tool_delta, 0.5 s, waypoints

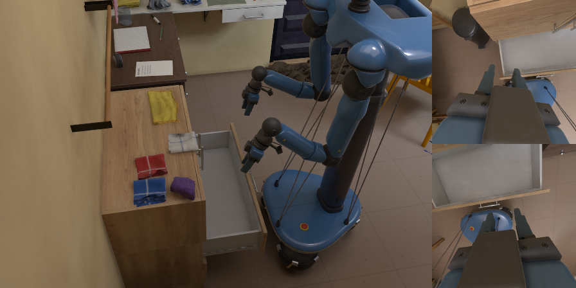R 165 1333 1587, -23 97 -5, -18 1 98, 45. L 131 1240 1116, -40 91 -8, 14 14 98, 40. Base. Camera 2124, 1 71 71, 100 -1 0

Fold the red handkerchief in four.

R501500501500500500500 L501500501500500500500 B560471498
